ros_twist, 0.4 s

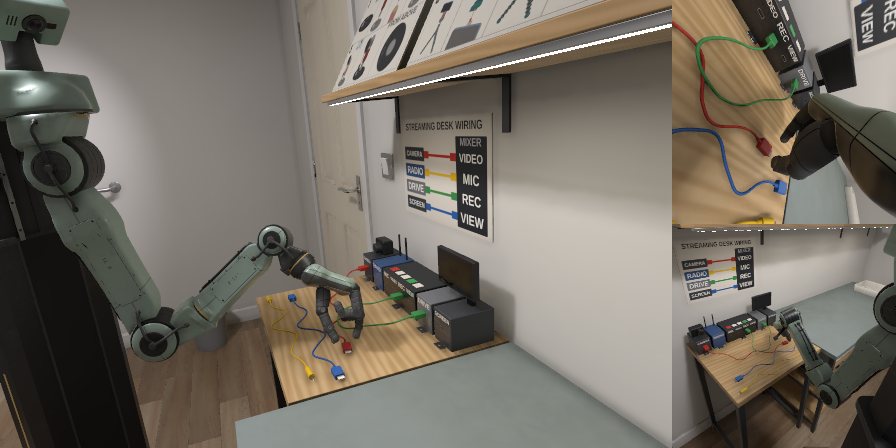R 551 233 46, 28 -38 -88, 82 57 2, 15, tips 19 33 149, 20 81 150, 8 52 90, -13 49 80. Base. Camera 939 -498 504, -45 86 -24, 89 44 -10

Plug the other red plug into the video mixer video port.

twist: {linear: {x: -0.018, y: 0.024, z: -0.050}, angular: {x: 0.00, y: 0.00, z: 0.00}}
gripper: {position: 0.015}
thumb: {thumb_x: 0.000, thumb_y: 0.000, thumb_z: 0.000}
index: {index_x: 0.000, index_y: 0.000, index_z: 0.000}
middle: {middle_x: 0.000, middle_y: 0.000, middle_z: 0.000}
ring: {ring_x: 0.000, ring_y: 0.000, ring_z: 0.000}
cmd_vel: {linear: {x: 0.000, y: 0.000}, angular: {z: 0.000}}
